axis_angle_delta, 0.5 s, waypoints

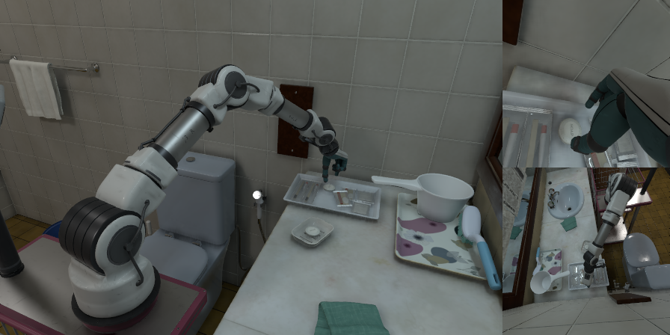R 1017 -417 859, 0 0 -100, 91 -42 0, 34, tips 15 13 124, 15 80 125, 6 43 74, -10 40 66. Camera -88 -554 1439, 82 34 -45, 38 -92 0

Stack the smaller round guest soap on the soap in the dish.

position: -0.3 0.1 -3.8; gripper: 3.4; thumb: 0.0 0.0 0.0; middle: 0.0 0.0 0.0; ring: 0.0 0.0 0.0
